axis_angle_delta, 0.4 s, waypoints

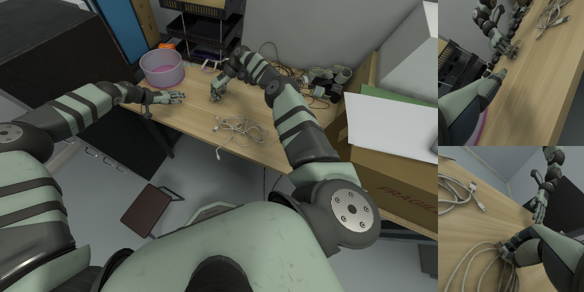R 632 -200 771, -1 6 -100, -1 100 6, 3, tips 13 32 104, 17 48 105, 3 47 106, -11 41 102. L 632 33 774, 9 -10 -99, -41 90 -13, 25, tips 46 -87 62, 23 -120 81, 3 -129 86, -15 -121 82. Camera 117 -22 1283, 45 -16 -88, -33 -94 0

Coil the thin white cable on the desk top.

right position: 0.0 0.0 -0.2; gripper: 1.9; thumb: 0.0 -1.0 0.0; index: 0.0 1.0 0.0; middle: 0.0 1.0 0.0; ring: 0.0 1.6 0.1
left position: 0.0 0.0 0.0; thumb: 0.0 0.0 0.0; index: 0.0 0.0 0.0; middle: 0.0 0.0 0.0; ring: 0.0 0.0 0.0
